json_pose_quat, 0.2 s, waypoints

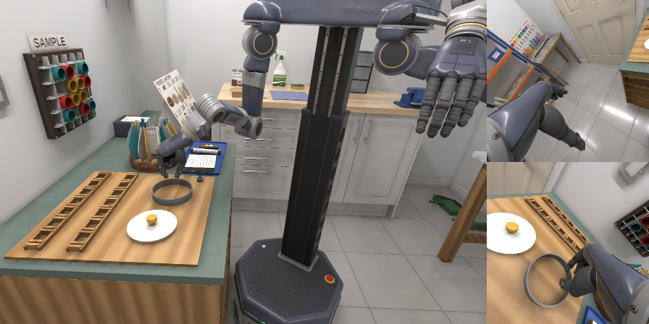R 444 -277 76, 1 -5 -100, 71 -70 4, 7, tips 15 31 124, 16 62 125, 7 44 74, -10 40 66, -22 39 59. L 361 312 358, 0 0 -100, -100 0 0, 96, tips 15 12 123, 21 -106 124, 4 -106 125, -13 -107 122, -28 -104 102. Base. Camera 931 288 485, -76 -48 -44, -55 83 5
{"right": {"position": [0.444, -0.277, 0.076], "rotation": [0.026, 0.923, 0.385, -0.006], "gripper": 0.007, "thumb": [0.015, 0.031, 0.124], "index": [0.016, 0.062, 0.125], "middle": [0.007, 0.044, 0.074], "ring": [-0.010, 0.040, 0.066], "little": [-0.022, 0.039, 0.059]}, "left": {"position": [0.361, 0.312, 0.358], "rotation": [0.001, 0.707, -0.707, 0.001], "gripper": 0.096, "thumb": [0.015, 0.012, 0.123], "index": [0.021, -0.106, 0.124], "middle": [0.004, -0.106, 0.125], "ring": [-0.013, -0.107, 0.122], "little": [-0.028, -0.104, 0.102]}, "base": [0.000, 0.000, 0.000]}

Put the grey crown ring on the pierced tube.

{"right": {"position": [0.457, -0.267, 0.058], "rotation": [0.017, 0.938, 0.347, 0.005], "thumb": [0.015, 0.030, 0.124], "index": [0.016, 0.063, 0.125], "middle": [0.007, 0.043, 0.073], "ring": [-0.010, 0.041, 0.065], "little": [-0.021, 0.040, 0.059]}, "left": {"position": [0.361, 0.312, 0.359], "rotation": [0.001, 0.707, -0.707, -0.001]}}
